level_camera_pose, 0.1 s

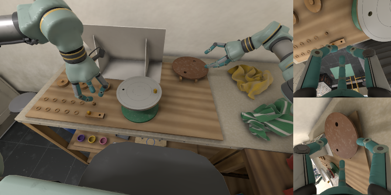R 331 396 575, -59 73 35, 26 58 -77, 84, tips 0 -50 146, 43 25 146, -43 25 146. L -190 349 308, 1 100 1, 100 -1 2, 26, tips 0 21 147, 19 -11 147, -18 -10 147. Base. Head 8 50. Camera 1357, 0 77 64, 100 0 0
R583599394441573535526558423084t500500500i500500500m500500500 L452587327501600501600499502026t500500500i500500500m500500500 B500500500 E500500

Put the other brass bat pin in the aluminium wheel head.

L439599325500600501600500508026m499500500
